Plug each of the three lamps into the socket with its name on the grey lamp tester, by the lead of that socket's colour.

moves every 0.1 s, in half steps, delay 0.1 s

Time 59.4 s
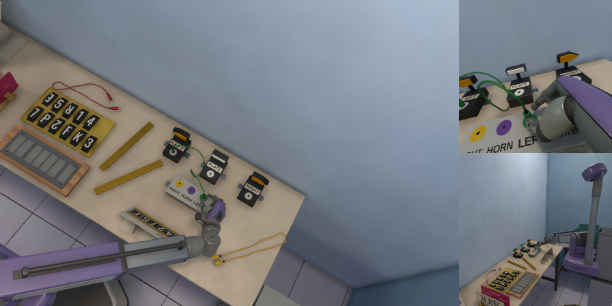C564 R533857364456564563581499558005t514530622i516569623m507533574r493528567l483531558e512817307

R530410457i499500500m500500507r499502507l499501507
R527414460m500501506r500501503l500501504
R522434469i499498500r500502504l500502507
R514454479m499501503l500501505
R507478490m499501503l500501502
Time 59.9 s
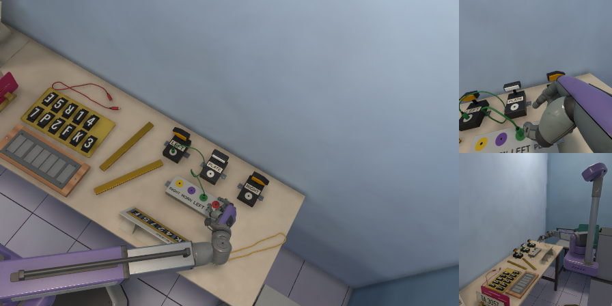C564 R539839355456565562581499558011t515526622i515570623m507534583r492530576l482532567e516803301

R502490496m500501502l500500502
hold
Rm500501501
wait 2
R492494509498498497500t500501500i500501500
R480488520495496496500t500504500i500498500
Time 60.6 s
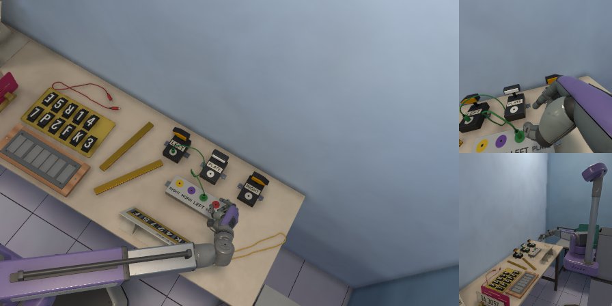C564 R540836354456564562581499558012t515526622i515569623m506536587r492532578l482532571e517801300

R463480538490492493500
R447474553486488488500
R432472569482484483500t500499500
R421474582478482481500t501508498i501493499m500500499r500499498l500500499
R415480589477480480500t500501500i500501500m500501500r499500500l500501500
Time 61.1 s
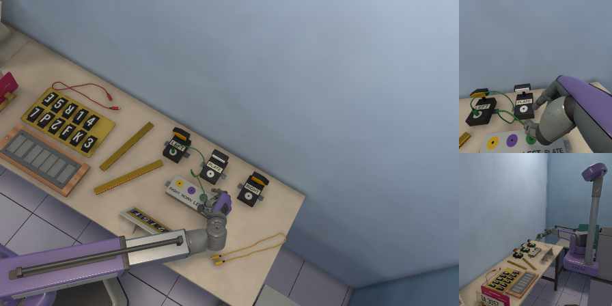C564 R529832365457575551575499566007t515529622i515567623m506536587r492532578l482532571e506791315

R413486591478480477500t500499500i500500501
R412492589480480477500t500508497i501492498m500499498r500499498l501500499
R412494589480480477500t500498500i500502500m500500501r500499500l501500501
R410496590480480477500t500497501i500501500m500500501
R410496590482480476500t500503500i500497500m500500499r500500499l501500500
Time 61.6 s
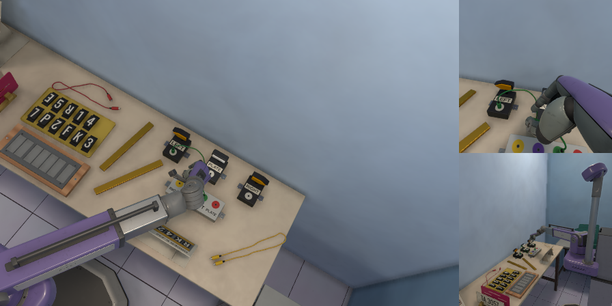C564 R508830387466590528563500578001t515534620i516563622m506536586r491531578l482532570e487783339

R409496591482482473500t502516494i503483496m500498496r500499496l501499497
R409496589482482473500t503527488i504473491l502499496
R409496589485480474500t499492502i499507501m500501502r500500501l500501502
R409496589485480474500t498488504l500501502
R407498590487480472500t498487504r500501502
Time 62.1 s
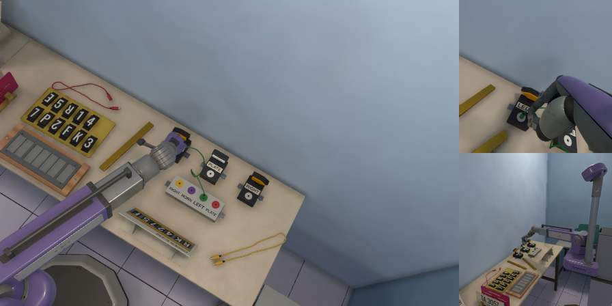C564 R489830407482598511551500586000t517543618i521553620m506535584r491530576l483531567e469779358

R409498589488480474500l500501502
R408498587490480473500
R409498586490480473500
R409498586491480472500
R409498586491480472500
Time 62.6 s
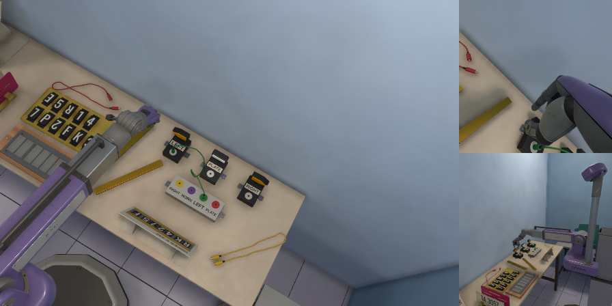C564 R468830428505600498536500593006t515530622i516565622m506537587r491531578l482532570e446778380

R408500587493480470500
R408502584493480470500
R415512579494480469500
R421526572494480469500
R431548562497480470500
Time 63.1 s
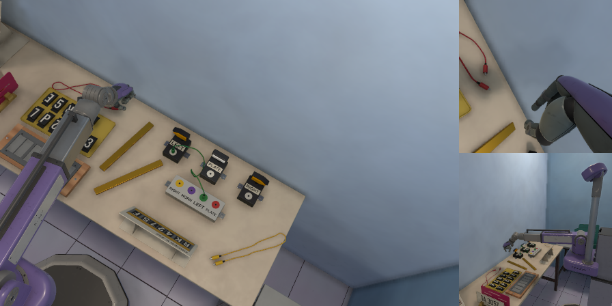C564 R445831452533594494518500598006t515530622i516565622m506537587r491531578l482532570e418782404

R440568553497480470500
R448590544500480470500
R455600537500480470500
R462596529501482474500
R470584523500484477500
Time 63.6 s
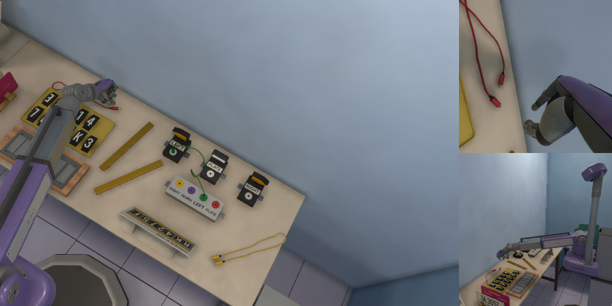C564 R433848463555583498503500600006t515530622i515565622m506537587r491531578l482532570e404799412

R478560517501488484500
R484538509502492489500
R492518503
hold
hold
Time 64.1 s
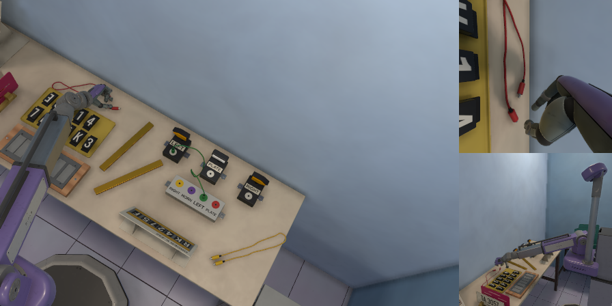C564 R428862468566575504494500600006t515530622i515565622m506537587r491531578l482532570e397814414

hold
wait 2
R502496496
hold
R503496498
hold
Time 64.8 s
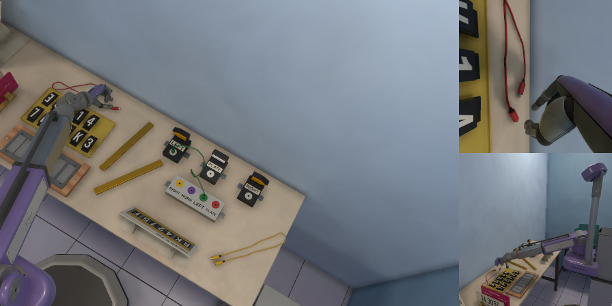C564 R428862468565576504494500600006t515530622i515565622m506537587r491531578l482532570e398814414

hold
hold
R500506497
R500516497
R503532498500502500500
R503540498
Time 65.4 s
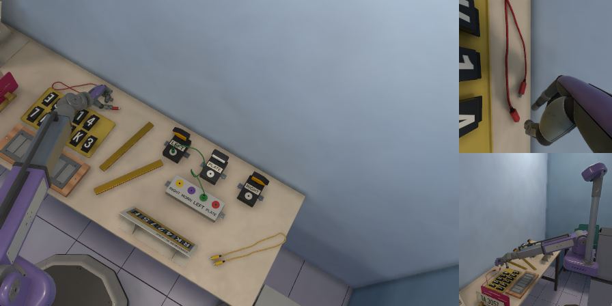C564 R428864468565576504494500600006t515530622i515565622m506537587r491531578l482532570e398817414

R503540498
R503532498
R503522498
R503512498
hold
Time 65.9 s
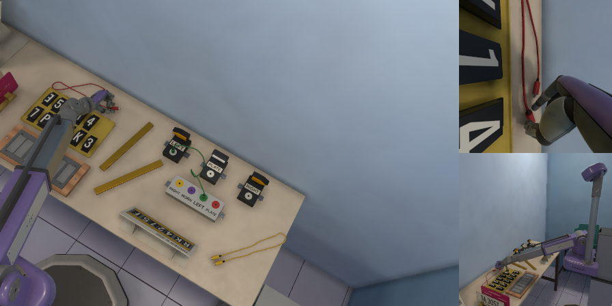C564 R429872468566575503495500600006t515530622i515565622m506537587r491531578l482532570e398823415

hold
Rt501501500i499503500
Rt501505500i500499500
Ri500499500
Ri500499500
Rt501504500i500499500
Ri500499500
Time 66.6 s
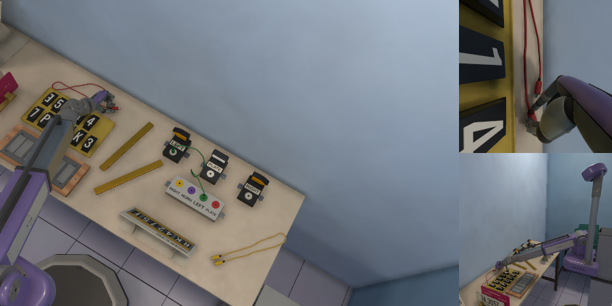C564 R429873468566575503495500600002t514534622i515565622m506537587r491531578l482532570e398823415

Rt501503500
Rt501504500i500497499
Rt501504500i501496499
Rt501502500i500498500
Rt502506498i500498500m500499499r500500499l501500499
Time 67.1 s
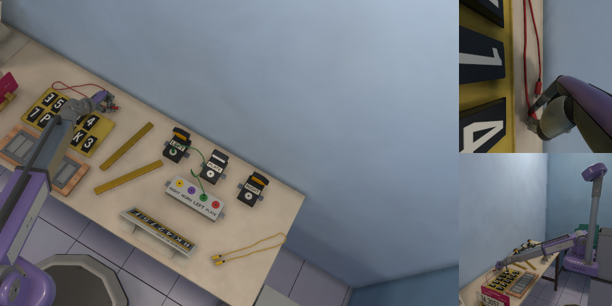C564 R429873468566575503495500600000t514537622i516563622m506537587r491531578l482532570e398823415

Rt503513494i501490498m500498496r500499496l501499496
Rt503516493i502486496l502499496
Rt502508497i501492499m500498496r500499496l502499496
Rt502505498i501495499m500498496r500499496l502500496
Rm500498496r500499496l501499496
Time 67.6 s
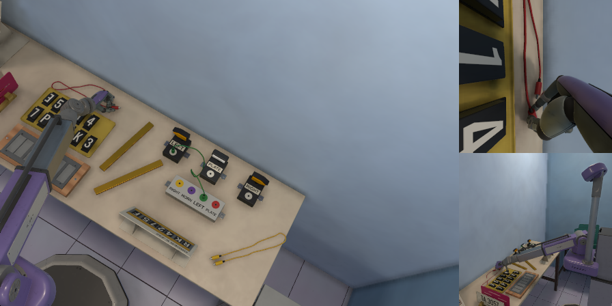C564 R429873468566575503495500600000t514539621i516563622m506535583r492530575l483531566e398823415

Rm500498496r500499496l501499496
Rt501509498i501492498m500499496r500499496l500499496
R502496499m501499496r500499496
R502490499m501499496r500499496l500500498
R502474499m500499496r500499496l500501498
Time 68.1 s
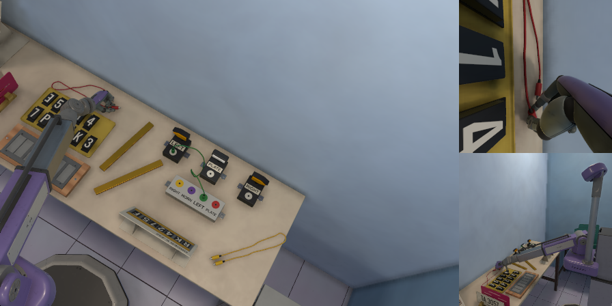C564 R429873468566575503495500600000t514538622i516563622m506533579r492529570l483530560e398823415

R500452497m500499496r500500496
R500428497m500499496
R500408497m500499496r500500497
R500410497
R500428497m500500497r500501497l501500500
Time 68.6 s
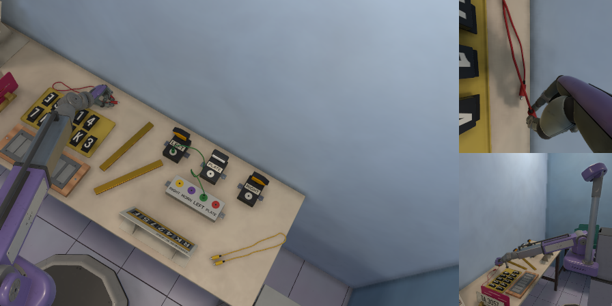C564 R429858468565576504495500600000t514539622i516563622m507532573r492528565l483531557e398809414

R502456499i501491498
R502480499i501492499
Rm500500499
hold
hold
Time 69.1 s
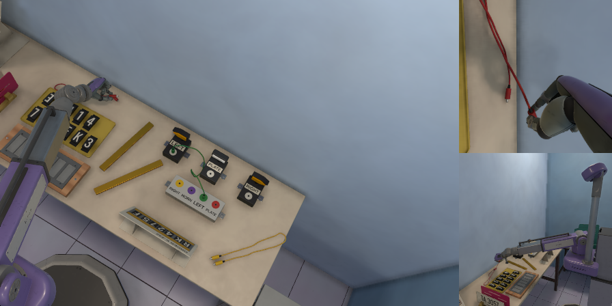C564 R429850468565576503495500600000t514539622i516563622m507532571r492529564l483531557e398804414

hold
hold
R494488502
R488476507502500499500
R476456515500500497500
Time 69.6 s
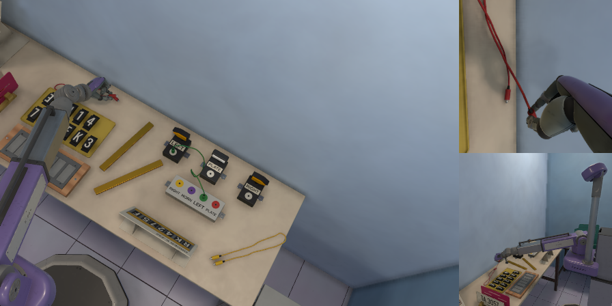C564 R429849468566575503495500600000t514539622i516562622m507532570r492529564l483531557e398804414

R467438522501500494500
R456420531501500492500
R446406535500500490500
R443398538502500489500
R443400538502500489500
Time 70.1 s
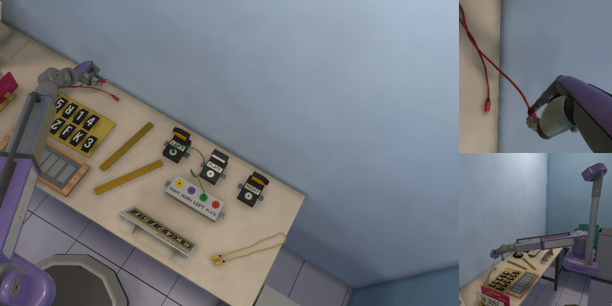C564 R419832476570571503495500600000t514539622i516562622m507532570r492529564l483531557e389792420

R445398539502500489500
R446398538500500487500
R449396536502500489500
R456396531502500489500t501510496i501491498l500500501
R470394520502500489500t501509496i501492498
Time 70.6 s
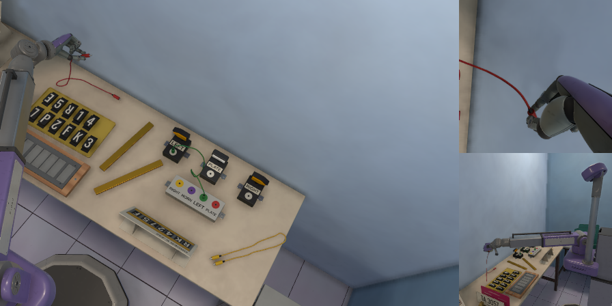C564 R405805486577564504495500600000t514539622i516562622m507532570r492529564l483531557e372770431

R486388508500500487500t502511496i502490498
R503384498500500487500t502512495i502488497
R516382491502500489500t502514494i502485496
R522380486502500489500t503515493i502483495
R525380484502500489500t503517492i503482495
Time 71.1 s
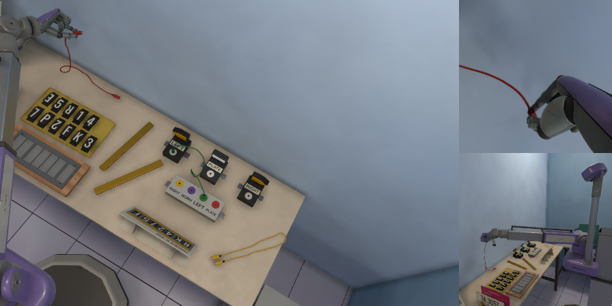C564 R405780487582557504495500600000t514539622i516562622m507532570r492529564l483531557e369753432

R522382483500500487500t503519492i503481495
R524382485500500487500
R524380485500500487500l501500500
R525378484502500489500
R524380482502500489500
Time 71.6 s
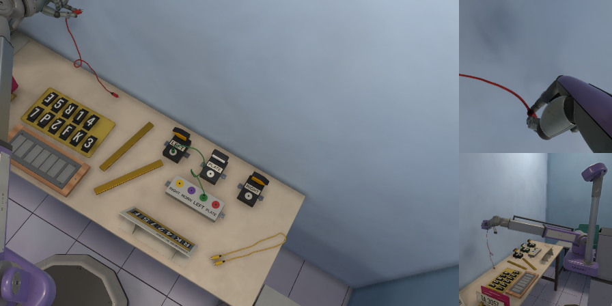C564 R410751484587548505494500600000t513538622i516560622m507532570r492529564l483531556e372731429

R524380482502502489500
R526380481502502489500t505520491i503484495
R527382480502500489500
R528382477501500492500
R528380474501500494500
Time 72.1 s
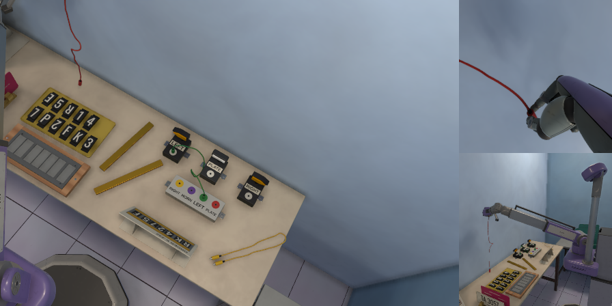C564 R416722480591541505495500600000t514538622i517560622m507532570r492529564l483531556e375709426

R527382472
R530384470
R536392465
R544402459500502500500
R557424449500506500500
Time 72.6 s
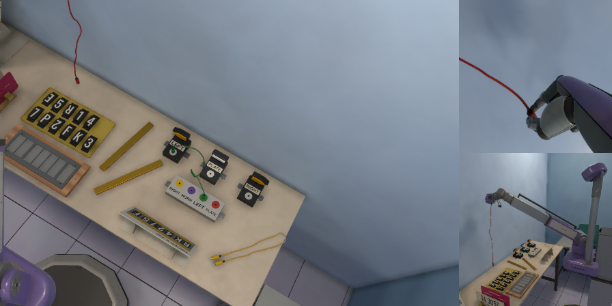C564 R425692472592540504495500600000t514538622i517560622m507532570r492529564l483531556e382681420

R570444440500508500500
R581462429500510500500
R588476424501510502500
R593482420501512502500t504515494i500490498m500500499
R594484419500512500500t504510496i499496499
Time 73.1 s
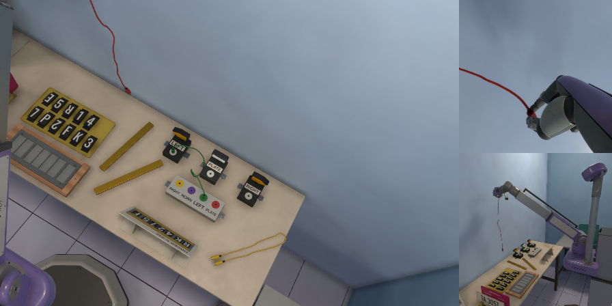C564 R442684457591540498502500600000t514538622i517560622m507532570r492529564l483531556e394674411

R593482420500512500500
R593484420501512502500t503510496i500495499
R594482419501512502500t501509497i501493499
R594484419500512503500t500510496i501492498
R594484419498512501500
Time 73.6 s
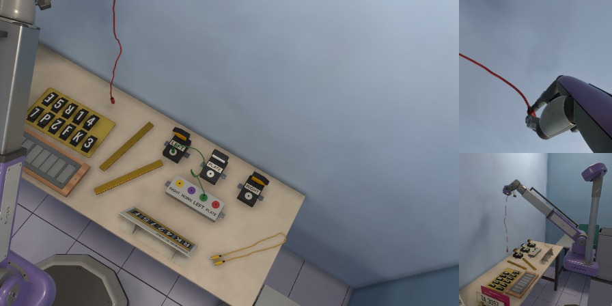C564 R467680436590542489512500599000t516539622i516563622m507532570r492529564l483531556e415671394

R594484419500512500500
R594482419500512500500t501508497
R594484419501512502500t501509497i501491498
R594482419501512502500t501508497i501492498
R594484419501512502500
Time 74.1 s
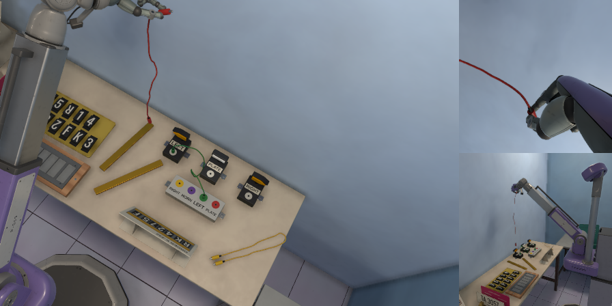C564 R487677418588543481521500598000t515539622i516563622m507532570r492529564l483531556e429668384

R591486421501512502500
R593490420500512500500
R593496420500512500500t501509496i501491498
R594502419498512501500
R593508420500512503500t500508497
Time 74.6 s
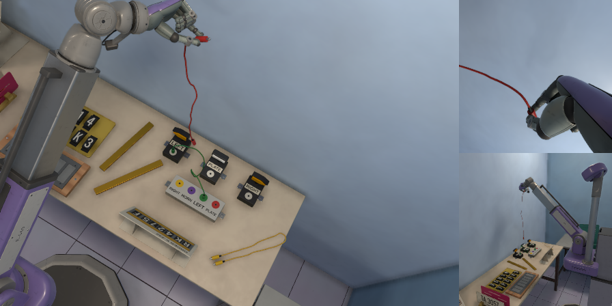C564 R510675399586544473530500595000t515539621i516563622m507532570r492529564l483531556e448666371

R593510420501512502500
R593512420501512502500t501509497i502489498
R593512420501512502500t501509497i501490498
R593512420500512500500t501508497i501492498
R593512420500512500500
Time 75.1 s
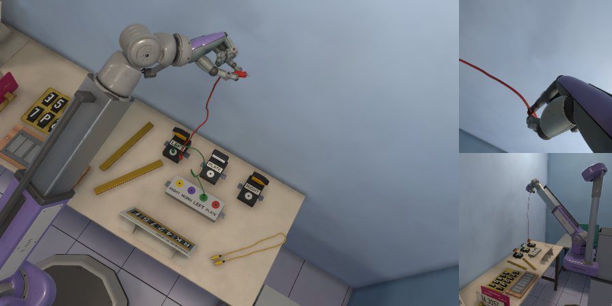C564 R532678380582546465539500592000t514538622i516562622m507532570r492529564l483531556e467667358

R591512421500512500500t501511496i501491498
R591512421501512502500t502513495i502489497
R591512421501512502500t502511496i502491498
R593512420501512502500t502513495i502489497
R591512419500512500500t502510496i501490498
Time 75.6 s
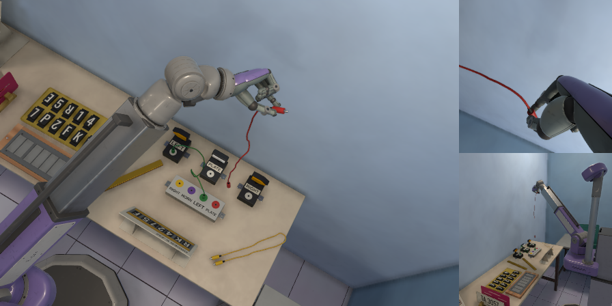C564 R557682358577547457549500587000t514539622i516562622m507532570r492529564l483531556e490670344

R591512421500512500500t502512495i501488497
R591512421500510500500t502514494i502486496
R588514424501510502500t502515494i502483496
R580522430501510502500t503517493i503482495
R568532441500512500500t503518492i503481494
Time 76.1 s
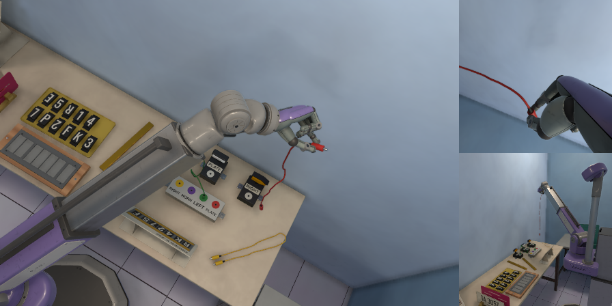C564 R577685341572548451556500583000t514539621i516562622m507532570r492529564l483531556e506672334

R547546459500510500500
R530562473502510499500
R515576486503510500500t502513495i501488497
R504586495501510502500t502508497i501493499
R498588501500508500500
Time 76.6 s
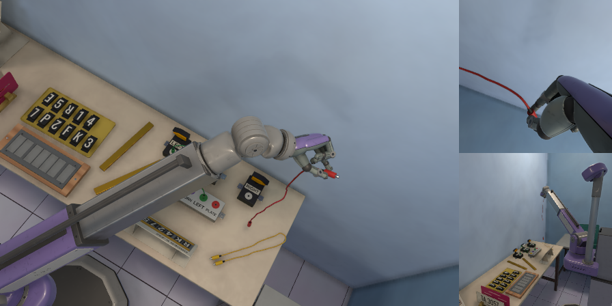C564 R587700333568549445563500577000t514539622i516562622m507532570r492529564l483531556e517683329

R497588502500508500500
R497586502501508502500t502511496i501490498
R494584505504508505500t502510496i501492498
R486580515507506510500t501509497i500493498
R478572527512504513500t502510496i501492498
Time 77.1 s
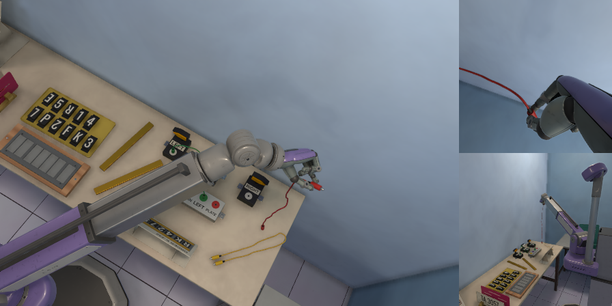C564 R586724334562552441569500573000t514539622i516562622m507532570r492529564l483531556e516705332

R466562541519504518500
R459552549522502523500t502509497i501492499
R471530534516500518500i501491498
R486512515t501511496i501488497
Rt502513495i502486497
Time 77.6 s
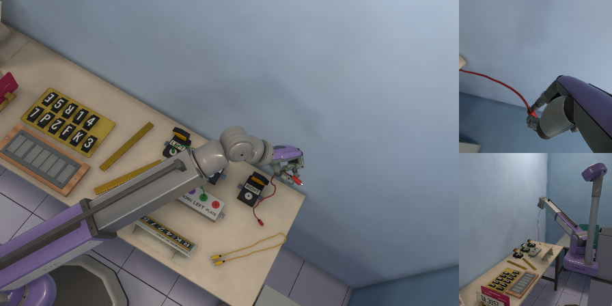C564 R579735343554566448570500572000t515539622i516563622m507532570r492529564l483531556e514709337

Rt501508497i501492498
hold
hold
Rt502509497
R496498498
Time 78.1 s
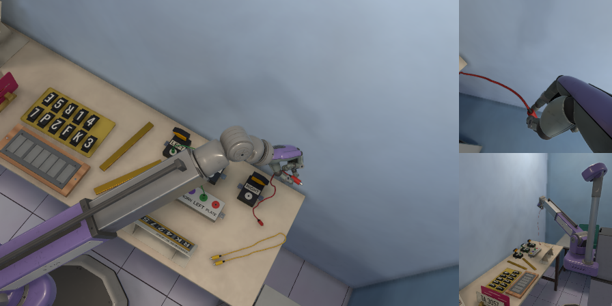C564 R579735343553567448570500572000t514538622i516562622m507532570r492529564l483531556e514709337

hold
hold
hold
R478516524511500512500
R459536549522500523500
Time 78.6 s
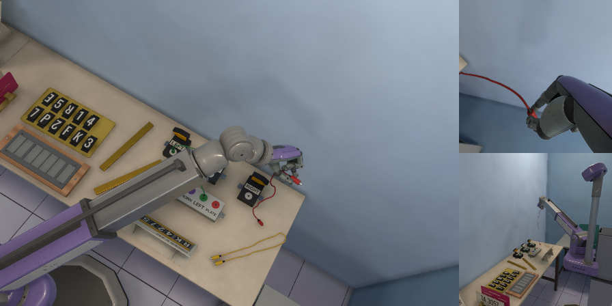C564 R579735343553567449570500572000t514538622i516562622m507532570r492529564l483531556e514709337

R448546564530500530500
R447548565531500532500t501511496i501491498m500500501
R448548564530500533500t502513495i502489498
R448548564530500533500t502515494i502487497
R449548566531500532500t502517493i502485496
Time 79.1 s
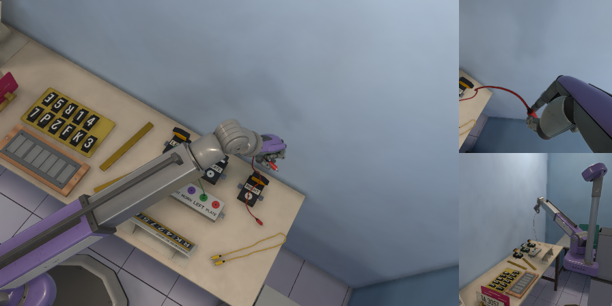C564 R566748359534588467570500572000t514538622i516561622m507532570r492529564l483531556e511711342

R450550563531500532500t503519491i502484495
R453554558530500533500t503520491i503483495m500500499
R459560551530500533500
R466570541531500532500t503518492
R474580532531500532500
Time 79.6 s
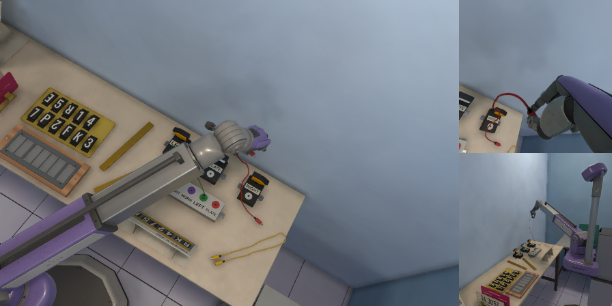C564 R554762375509599491570501572000t514540621i517562622m507532570r492529564l483531556e512718345

R484588519530500530500
R491596512530500530500
R493602508531500532500
R494602505531500532500
R492604506530500530500
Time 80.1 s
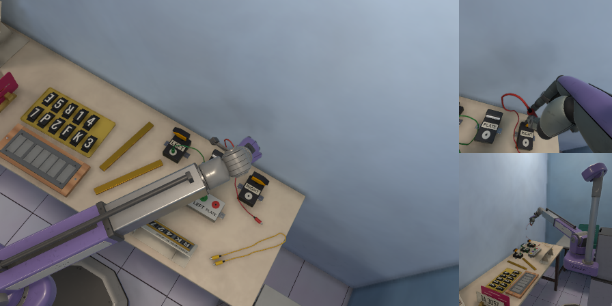C564 R550785381483597516570500572000t514540621i517562622m507532570r492529564l483531556e518739340

R493602508530500530500
R493604508530500530500
R493604508528500531500
R492606506528500531500
R493604508530500530500
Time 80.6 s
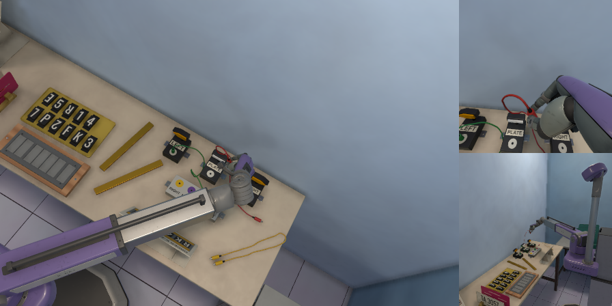C564 R547814384457580541570500572000t514540621i517562622m507532570r492529564l483531556e528775332

R495604506530500530500t504515494i501484496
R495606504530500530500t505517493i502482495
R495608504526500528500t504518492i502481494
R498608501522502523500t504519491i503483495
R499598498516500518500
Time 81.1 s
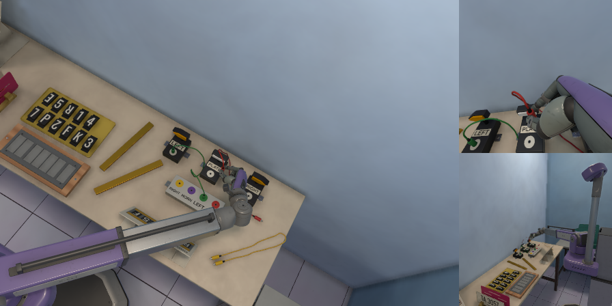C564 R546839386441556558570500572000t515539622i516561622m507532570r492529564l483531556e535808327

R499584498511500512500
R499562498
R499540498
R499518498
Rt502513495i501488497
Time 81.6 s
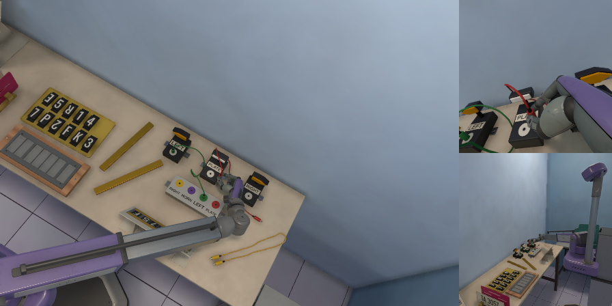C564 R546853386438550561570500572000t515539622i517562622m507532570r492529564l483531556e536823327

Rt501508497i500493498
hold
Rt502508497
R496498501
R489502508
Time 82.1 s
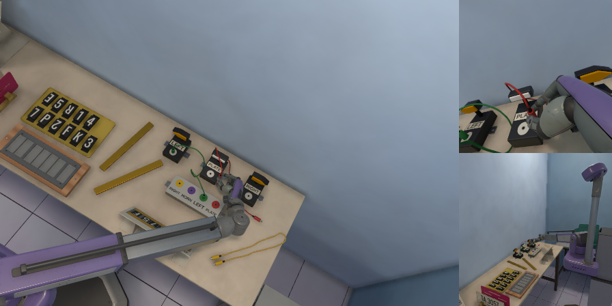C564 R546853386438550560570500572000t515539622i516563622m507532570r492529564l483531556e536824327

R478506517
R466512528
R461516532502500499500
R468516527
R479516516
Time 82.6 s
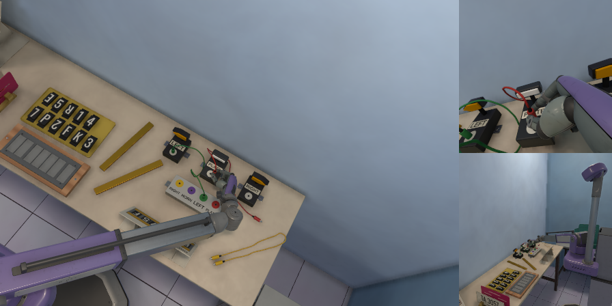C564 R539857392438550561570499572000t515539622i516563622m507532570r492529564l483531556e530827332

R492514506
R498512501t500508497m500500501
R500506500
R499504498
R496506501t500509497i502489498
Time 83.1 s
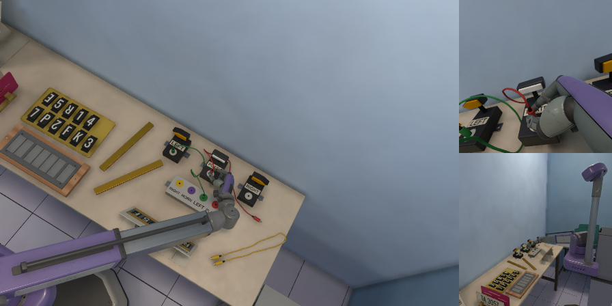C564 R538859393438550561570499572000t515539622i516563622m507532570r492529564l483531556e529829333

R496506501t500511496i502487497
Rt499513494i502485496
Rt499516493i502484495
R498502501t500518492i503483495m500500499
Ri503482495
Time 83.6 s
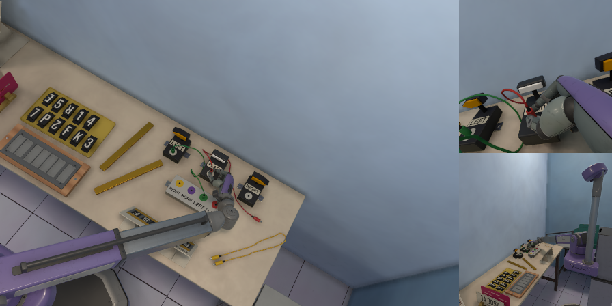C564 R538860393438550561570499572000t516539622i516562622m507532570r492529564l483531556e529829333

hold
hold
R498504501
R496508501
R496512501500500497500
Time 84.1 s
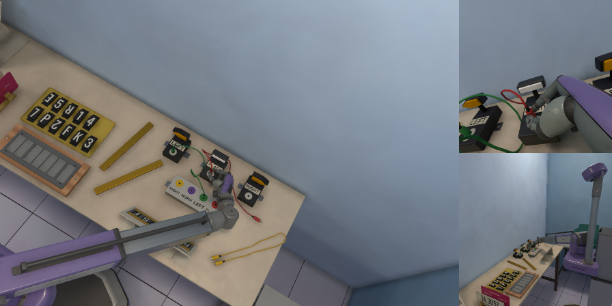C564 R537860393438550561570499572000t516539622i516561622m507532570r492529564l483531556e529830333

R496512501
R497512500502500499500t499519492
R497514500502500499500
R497516500
R497518502
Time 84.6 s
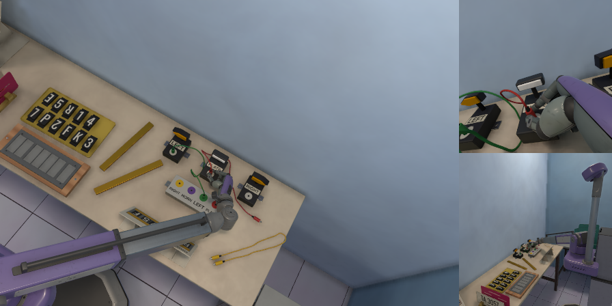C564 R537862393439550562570497571000t516539622i516561622m507532570r492529564l483531556e528831332

R497518502
R495516504
hold
hold
R496504501
R497498500t497519492
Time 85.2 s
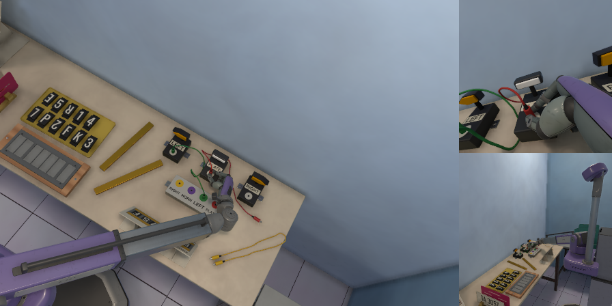C564 R538863393439550562570497571000t517539622i517560622m507532570r492529564l483531556e529833332

R499494498
R499492498
R499492498
Rt505511495i501491497m500500501l501500501
Rt505503499i500501500m500500503r499500500l501500503
